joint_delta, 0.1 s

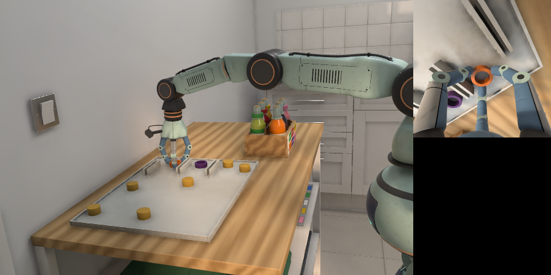R joints 12 72 29 1 70 57, 702 -158 25, 7 -2 -100, 35 -94 4, 39, tips 0 -27 147, 24 14 148, -24 14 147. Torso joints 304. Base. Camera 127 1021 478, 34 -90 -28, -94 -34 -8

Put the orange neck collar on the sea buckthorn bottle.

R500500500500500500484t500509496i488493494m512493495 B500500500
